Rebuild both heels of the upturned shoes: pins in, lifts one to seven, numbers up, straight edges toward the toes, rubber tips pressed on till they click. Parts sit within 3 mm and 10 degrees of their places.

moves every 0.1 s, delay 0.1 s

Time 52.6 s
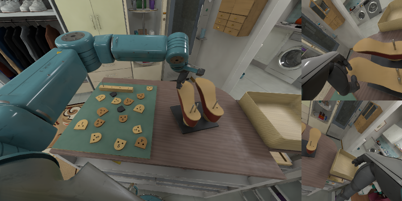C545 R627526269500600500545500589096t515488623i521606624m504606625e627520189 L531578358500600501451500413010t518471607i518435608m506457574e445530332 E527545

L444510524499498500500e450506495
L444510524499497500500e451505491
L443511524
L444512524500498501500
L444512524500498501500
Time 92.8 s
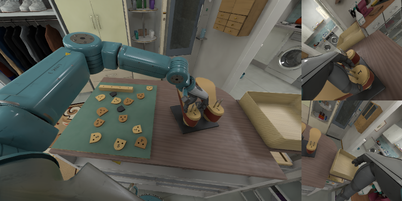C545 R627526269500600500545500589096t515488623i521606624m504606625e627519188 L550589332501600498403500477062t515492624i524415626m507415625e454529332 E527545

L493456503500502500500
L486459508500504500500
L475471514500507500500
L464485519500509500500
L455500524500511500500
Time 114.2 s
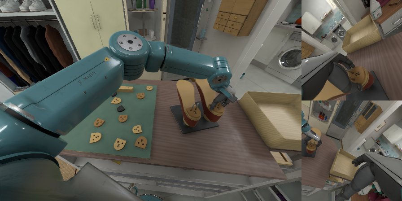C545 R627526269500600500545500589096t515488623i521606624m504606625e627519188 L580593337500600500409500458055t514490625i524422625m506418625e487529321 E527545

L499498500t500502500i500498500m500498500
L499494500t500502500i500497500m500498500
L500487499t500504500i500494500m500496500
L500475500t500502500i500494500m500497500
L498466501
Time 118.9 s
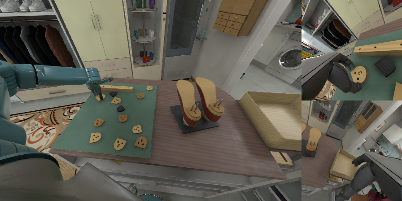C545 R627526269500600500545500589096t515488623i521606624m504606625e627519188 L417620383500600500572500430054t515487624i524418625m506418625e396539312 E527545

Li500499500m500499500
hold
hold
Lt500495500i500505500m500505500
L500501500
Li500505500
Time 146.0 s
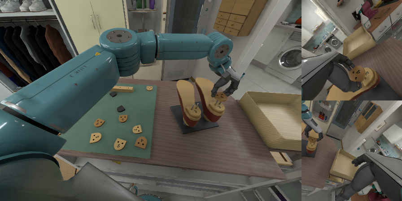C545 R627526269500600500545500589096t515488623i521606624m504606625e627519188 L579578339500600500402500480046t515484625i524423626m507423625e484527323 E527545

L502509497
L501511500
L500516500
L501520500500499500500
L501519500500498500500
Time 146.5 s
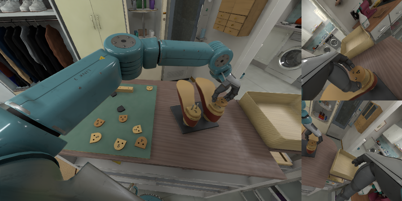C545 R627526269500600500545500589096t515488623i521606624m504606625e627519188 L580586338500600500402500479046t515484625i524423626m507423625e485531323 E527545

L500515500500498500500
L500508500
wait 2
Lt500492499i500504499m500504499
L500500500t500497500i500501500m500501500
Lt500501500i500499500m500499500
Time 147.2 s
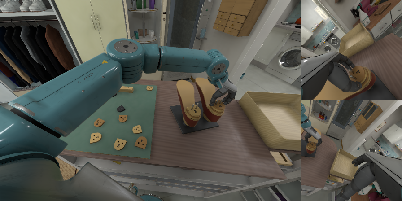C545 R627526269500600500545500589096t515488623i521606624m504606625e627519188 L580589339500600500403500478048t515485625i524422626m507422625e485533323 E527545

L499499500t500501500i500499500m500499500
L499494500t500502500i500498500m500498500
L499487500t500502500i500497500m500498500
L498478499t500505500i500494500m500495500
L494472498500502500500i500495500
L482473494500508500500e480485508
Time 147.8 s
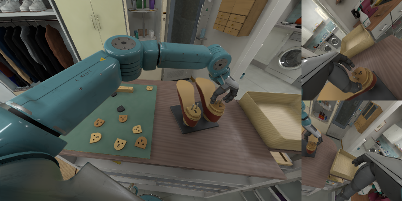C545 R627526269500600500545500589096t515488623i521606624m504606625e627519188 L578580338500600500402500479058t515490625i524416626m507417625e483528323 E527545

L469480489500515500500e468487513
L458490486500523500500
L452497484499529500500
L450504483499532501500
L450508483499532501500
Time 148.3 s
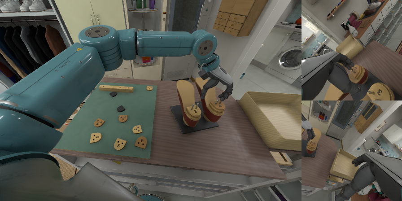C545 R627526269500600500545500589096t515488623i521606624m504606625e627519188 L557575331500600501402500520060t515491625i524415626m507416625e463529331 E527545

L450511482499532501500
L450513482500533500500e467515504
L451515483500533500500
L451517483499532501500
L452519483499532501500
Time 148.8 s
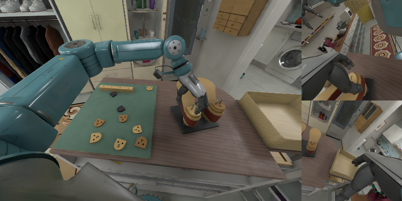C545 R627527269500600500545500589096t515488623i521606624m504606625e627520188 L531582322501600501429500571060t515491625i524415626m507416625e446538333 E527545

L452520483499533501500
L453521483500533501500
L454523483500532501500e483510498
L455527484500532501500e486509498
L457530486499532501500
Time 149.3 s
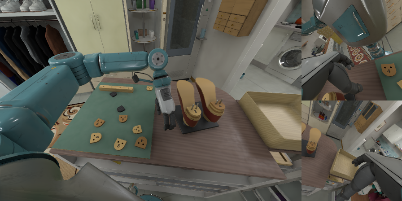C545 R627526269500600500545500589096t515488623i521606624m504606625e627519188 L507593313501600501480499598060t515491625i524415626m507416625e435544332 E527545

L461534487499532501500
L467537488500531501500
L476537491500524501500
L485535494500517501500
L492527497500509501500
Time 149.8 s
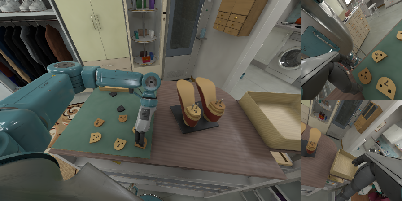C545 R627526269500600500545500589096t515488623i521606624m504606625e627519188 L492610308500600500525500597060t515491625i524415626m507416625e433553330 E527545

L497517499500503500500e502504499
L499508500
hold
hold
hold
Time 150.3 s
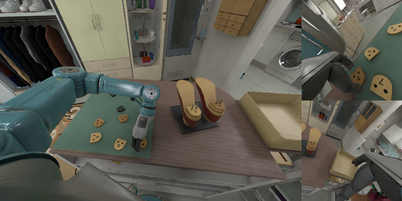C545 R627526269500600500545500589096t515488623i521606624m504606625e627519188 L491617308500600500530500595060t515491625i524415626m507416625e433554330 E527545

hold
L501505500t500497500i500501500m500501500
L501510500t501490499i499504500m500505499
L500513500t500497500i500501500m500501500
L500511501t500502500i500501500
L500507500
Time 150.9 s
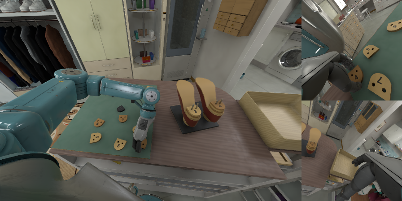C545 R627526269500600500545500589096t515488623i521606624m504606625e627519188 L491621308500600500530500595054t515487624i524417626m507418625e434557330 E527545

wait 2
Lt500502500
Lt500498500i500503500m499502500
L500502500t500496500i500505500m500505500
L500501500
Lt500495500i500505500m500505500
Lt499500500i500505500m499500500
Lt500501500i500505500
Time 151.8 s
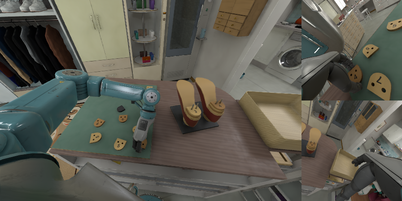C545 R627526269500600500545500589096t515488623i521606624m504606625e627519188 L491621308500600500530500595051t515487625i524421626m506422625e434557330 E527545

Li500505500
Li500506500
Lm501500500
Li499506499
Lt500497500i499503499m500501500
L501500501t500493499i499504499m500503499
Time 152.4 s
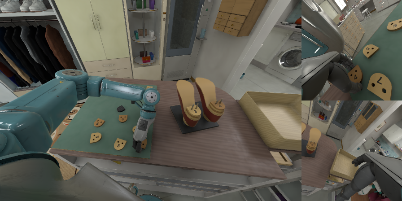C545 R627526269500600500545500589096t515488623i521606624m504606625e627519188 L491621308500600499530501595051t515488624i524423626m507421625e434557330 E527545

L501496501t501489499i499505499m500505499
L501490501t501488499i500506499
L505485502500495500500i500507499m500505499
L511482504500489500500
L514484505500480500500
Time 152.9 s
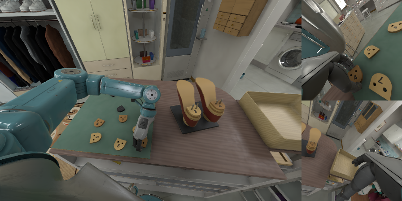C545 R627526269500600500545500589096t515488623i521606624m504606625e627519188 L492617308500600500525500597048t515486624i524424625m507423625e434555330 E527545

L514486505500473500500
L513488505500469500500e485494498
L513488504500468500500e484492498
L514488505500467500500e484493497
L514488505500467500500e483494496
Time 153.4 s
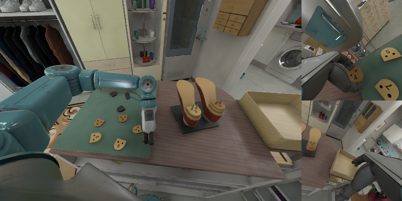C545 R627526269500600500545500589096t515488623i521606624m504606625e627519188 L500609311500600500474500597048t515486624i524424625m507423625e427551329 E527545

L513488505500467499500e484492496
L513488504500467499500
L514487505500467499500
L514488505500467500500
L513488504499467500500
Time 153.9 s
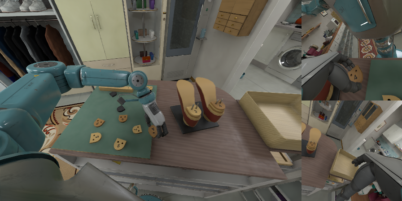C545 R627526269500600500545500589096t515488623i521606624m504606625e627519188 L507603313500600501424500565048t515486624i524424625m507423625e420547327 E527545

L513488504499467500500
L514488504500467500500
L514488505500467499500
L514487504500467499500
L514487504500466500500
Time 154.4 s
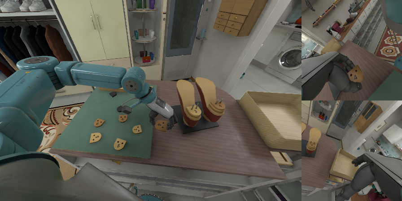C545 R627526269500600500545500589096t515488623i521606624m504606625e627519188 L515596316500600500400500504048t515486624i524424625m507423625e419544327 E527545

L514488505500466500500e518494507
L514488505500466499500e521494508
L514488505500466499500
L514488505500466500500
L514488505499467500500
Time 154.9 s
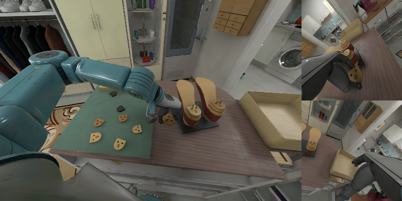C545 R627526269500600500545500589096t515488623i521606624m504606625e627519188 L522590318500600500413500451048t515486624i524424625m507423625e433541331 E527545

L514488505499467500500
L514488505500467500500
L515488504501466500500e546490501
L514489504500466500500e546487497
L514489504500467500500e543478494
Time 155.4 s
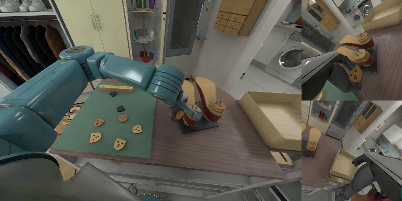C545 R627526269500600500545500589096t515488623i521606624m504606625e627519188 L529583321500600500457500410048t515486624i524424625m507423625e455537332 E527545

L514489505500468500500e541468490
L514489505500468500500e537463487
L514490505500471500500e533467485
L514490505501477500500e529473485
L513492505501485500500e521481487
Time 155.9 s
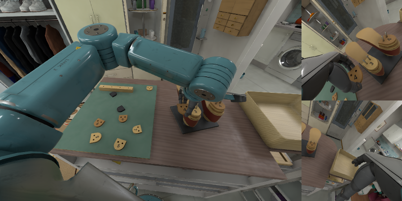C545 R627527269500600500545500589096t515488623i521606624m504606625e627520188 L537578324500600500515500401048t515486624i524424625m507423625e474521326 E527545

L512495504500492500500e514489491
L507498502e507494495
hold
hold
L500500500e500494498
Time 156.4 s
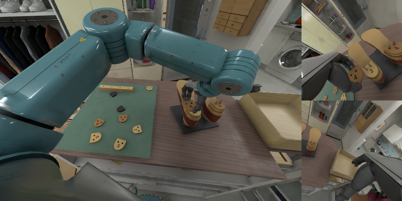C545 R627526269500600500545500589096t515488623i521606624m504606625e627520188 L540576325500600500522500403048t515486624i524424625m507423625e478518323 E527545

hold
hold
hold
L506500503500499500500
L512501507500497500500
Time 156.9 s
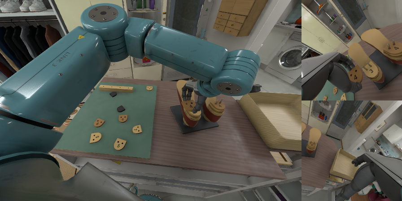C545 R627526269500600500545500589096t515488623i521606624m504606625e627519188 L541576325500600500523500403048t515486624i524424625m507423625e479517322 E527545

L520503510500496500500
L525504512500496500500
L520506510500497499500
L510507506501498499500
L503509502
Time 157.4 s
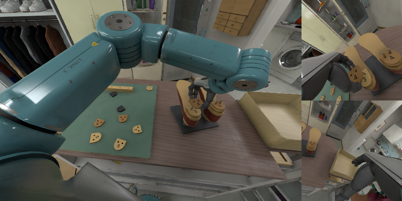C545 R627526269500600500545500589096t515488623i521606624m504606625e627519188 L551579330500600500529500404048t515486624i524424625m507423625e487520319 E527545

L501510500
L500515500500501500500
L500520500500503500500
L500520500500503500500
L499515500500503500500t502489499i499506500
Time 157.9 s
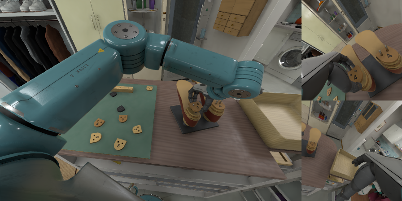C545 R627526269500600500545500589096t515488623i521606624m504606625e627519188 L551587330500600500526500403048t515486624i524424625m507423625e487525320 E527545

L500508500
hold
L500501500
hold
Lt501491499i500505499m499503499
L500500500t500497500i500502500m500501500
Lt500501500i500499500m500499500
L500500499t500501500i500499500m500499500
L500499499t500502500i500498500m500498500e500496499
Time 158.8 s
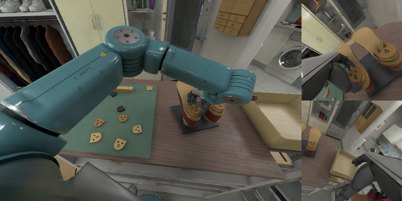C545 R627526269500600500545500589096t515488623i521606624m504606625e627519188 L551589330500600500524500403051t515488624i524422626m506422625e487526320 E527545

L500493499t500502500i500497500m500497500e501493498
L500486500t500504500i500494500m500495500e498491499
L497478501t500502500e495487500
L491474503500501500500
L478477511500506500500
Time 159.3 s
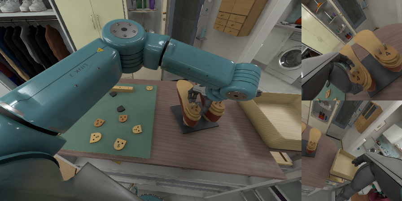C545 R627526269500600500545500589096t515488623i521606624m504606625e627519188 L549580330500600501524500403059t515491624i524416626m506417625e485520320 E527545

L463485519499511500500
L450496524499517500500
L443504524500522500500t500499500e425499519
L440511521500524500500e419504512
L440514517500524500500e415510504
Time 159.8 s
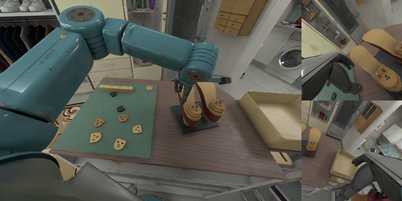C545 R627526269500600500545500589096t515488623i521606624m504606625e627520188 L527579340500600500496500400059t515490624i524416626m506417625e450518330 E527545

L439518512500524501500e414516495
L438520507500524501500e415521485
L439522501500524500500e416524473
L439523496500524500500
L440525491499525501500
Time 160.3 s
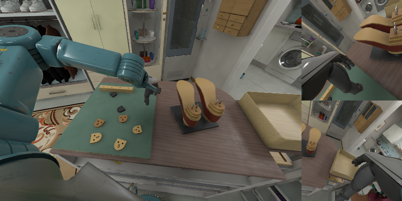C545 R627526269500600500545500589096t515488623i521606624m504606625e627520188 L492590344500600500449500414059t515490624i524416626m506417625e406529320 E527545

L442524487500525501500
L443524481500524500500
L444525476500524500500
L447525472500525501500
L449525469500525501500e474521434
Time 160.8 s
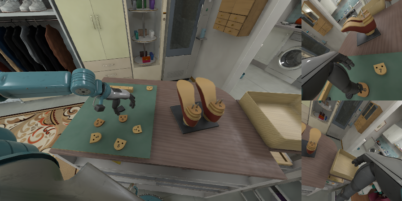C545 R627526269500600500545500589096t515488623i521606624m504606625e627519188 L465601334501600500419501441059t515490624i524416626m506417625e378544287 E527545

L451524467500525501500
L453523465500524500500
L458521468500519501500
L465518473499513501500e498505463
L476513483499507501500
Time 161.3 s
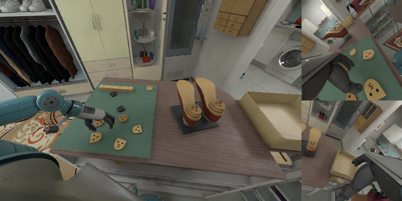C545 R627526269500600500545500589096t515488623i521606624m504606625e627519188 L440614316501600501402501478059t515490624i524416626m506417625e373549259 E527545

L484509491
L492505496
hold
hold
L500500501
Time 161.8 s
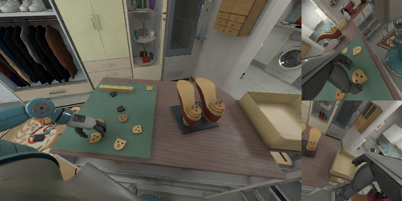C545 R627526269500600500545500589096t515488623i521606624m504606625e627519188 L436617314500600500402500480059t515490624i524416626m506417625e373549255 E527545

hold
hold
hold
L500505500
L500510499t500490500i499504500m500504500
L500513499t500498500i499501500m500502501
